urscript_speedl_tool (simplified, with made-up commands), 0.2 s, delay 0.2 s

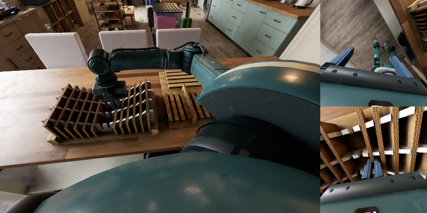R -183 407 354, 0 100 -1, 99 0 11, 7. L -377 172 -50, 0 100 0, 70 0 72, 110. Base. Head -46 49. Camera 467, 0 75 66, 100 0 0

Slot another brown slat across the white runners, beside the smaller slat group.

right: speedl(in_tool([0.000, 0.000, 0.000, 0.00, 0.00, 0.00]), a=5)
right: rq_move(216)
left: speedl(in_tool([0.000, 0.000, 0.000, 0.00, 0.00, 0.00]), a=5)
left: rq_move(0)
set_base([0.000, 0.000, 0.00])
set_head([0.00, 0.00])
